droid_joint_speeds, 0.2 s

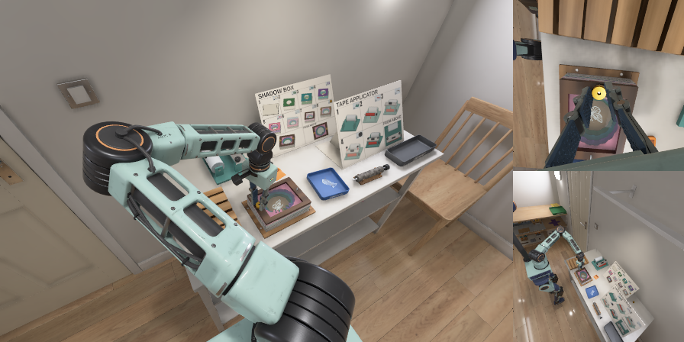R joints -32 71 -72 117 -100 -67 169, 427 -150 95, 0 1 -100, 93 37 0, 24. Torso joints 430. Base. Head -29 46. Camera -10 97 767, 61 -33 -72, -48 -88 0

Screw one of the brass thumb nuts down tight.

[-0.20, 0.73, -0.54, 0.02, 0.50, -0.78, 0.21, 0.91, -0.003, 0.000, 0.000, 0.00, 0.00, 0.00]
